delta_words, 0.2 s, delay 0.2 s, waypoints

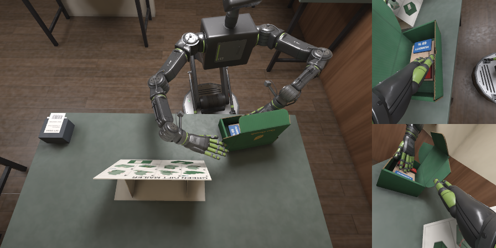R 100 885 329, 34 94 -7, 92 -34 -19, 28, tips 55 104 75, 27 144 97, 4 150 106, -17 145 98, -40 123 85. L 404 942 533, 13 96 25, 76 -26 60, 31, tips 56 -104 75, 27 -142 100, 8 -157 96, -17 -147 95, -40 -123 85. Base. Camera 1763, 1 89 46, 100 -1 0

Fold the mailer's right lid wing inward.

R right 7 down 1 away 47 tipaway 0 close 1t500501500i500499500m500503496r500500500l500500500 L right 3 down 12 away 3 tipaway 4 tipright 3 close 15t500500500i500497496m490511512r499506506l500500500 B500500501
